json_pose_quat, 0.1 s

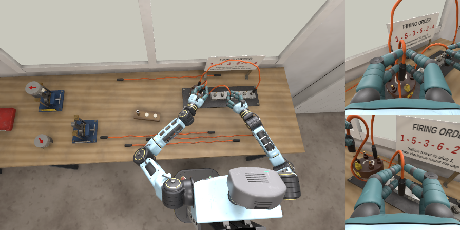R 594 -147 166, 90 37 -25, 40 -91 10, 4, tips 18 -9 131, 19 10 132, -19 12 131, -19 -15 130. L 621 27 217, 83 -52 -20, -54 -83 -11, 3, tips 18 13 132, 19 -6 132, -19 -13 130, -19 14 131. Base. Camera 114 255 1306, 31 -4 -95, -6 -100 2
{"right": {"position": [0.594, -0.147, 0.166], "rotation": [0.086, -0.766, -0.195, -0.607], "gripper": 0.004, "thumb": [0.018, -0.009, 0.131], "index": [0.019, 0.010, 0.132], "middle": [-0.019, 0.012, 0.131], "ring": [-0.019, -0.015, 0.130]}, "left": {"position": [0.621, 0.027, 0.217], "rotation": [0.141, 0.731, -0.252, 0.618], "gripper": 0.003, "thumb": [0.018, 0.013, 0.132], "index": [0.019, -0.006, 0.132], "middle": [-0.019, -0.013, 0.130], "ring": [-0.019, 0.014, 0.131]}, "base": [0.000, 0.000, 0.000]}

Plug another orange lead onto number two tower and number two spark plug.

{"right": {"position": [0.616, -0.144, 0.165], "rotation": [0.065, -0.739, -0.133, -0.657], "gripper": 0.000, "thumb": [0.018, 0.028, 0.103], "index": [0.019, -0.038, 0.084], "middle": [-0.019, -0.035, 0.086], "ring": [-0.019, 0.032, 0.089]}, "left": {"position": [0.640, 0.009, 0.213], "rotation": [0.133, 0.722, -0.174, 0.656], "gripper": 0.000, "thumb": [0.018, -0.027, 0.103], "index": [0.019, 0.042, 0.080], "middle": [-0.019, 0.033, 0.089], "ring": [-0.019, -0.034, 0.088]}}
